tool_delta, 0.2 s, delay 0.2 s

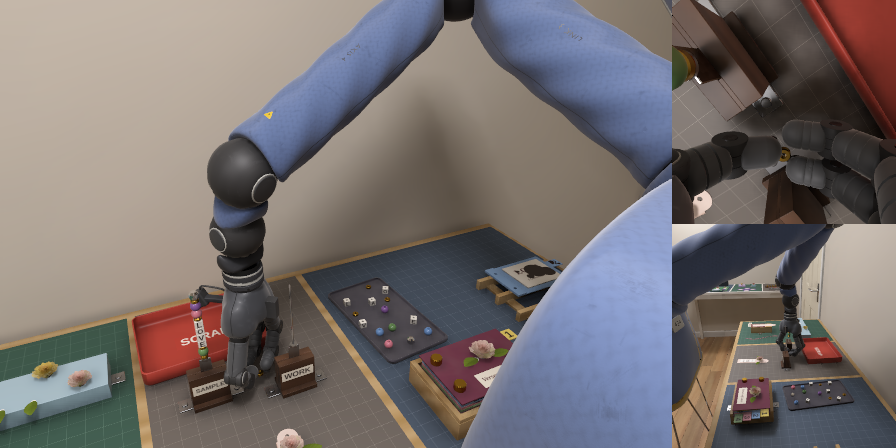R -139 580 599, 1 100 0, 24 0 97, 1, tips 0 -13 158, 15 8 159, -15 13 160. Camera 609, 0 46 89, 100 1 0

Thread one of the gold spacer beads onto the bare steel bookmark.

R500500449500500500499t500503499i500500500m500496498
